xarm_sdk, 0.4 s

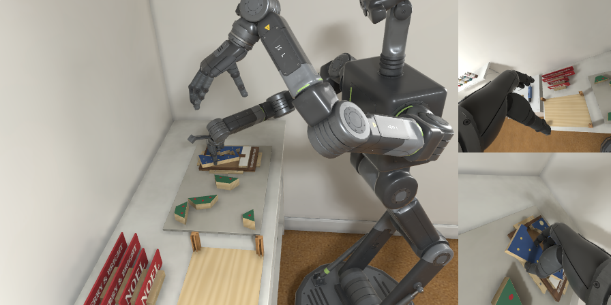R 490 -409 86, 1 0 -100, 5 -100 0, 24, tips 15 20 124, 15 73 125, 6 45 63, -10 42 56, -22 42 51. L 502 108 620, 0 0 -100, -100 0 0, 96, tips 15 12 123, 21 -106 124, 4 -106 125, -13 -107 122, -28 -104 102. Base. Camera 616 958 1040, -12 -82 -56, -98 20 -9
right.set_servo_cartesian([489.5, -408.6, 85.5, -179.8, -0.4, 2.7])
right.set_gripper_position(214)
right.move_thumb(14.8, 19.8, 124.2)
right.move_index(15.0, 73.2, 125.1)
right.move_middle(6.4, 44.8, 62.7)
right.move_ring(-10.4, 42.0, 56.3)
right.move_little(-21.8, 41.6, 51.1)
left.set_servo_cartesian([502.3, 108.3, 620.0, -179.9, 0.0, -89.9])
left.set_gripper_position(850)
left.move_thumb(15.1, 12.0, 123.1)
left.move_index(21.1, -105.6, 124.2)
left.move_middle(4.0, -106.2, 125.3)
left.move_ring(-12.5, -106.9, 121.5)
left.move_little(-28.1, -104.4, 102.2)
base.move(0.0, 0.0, 0.0)

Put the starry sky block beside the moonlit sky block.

right.set_servo_cartesian([487.3, -450.9, 66.3, -179.9, 0.3, -21.7])
right.set_gripper_position(77)
right.move_thumb(16.2, 39.3, 120.1)
right.move_index(17.2, 54.6, 120.9)
right.move_middle(6.4, 44.8, 62.6)
right.move_ring(-10.6, 42.2, 56.0)
right.move_little(-21.3, 41.6, 51.1)
left.set_servo_cartesian([502.5, 108.4, 619.9, -180.0, 0.0, -90.0])
base.move(0.1, 0.0, 0.0)
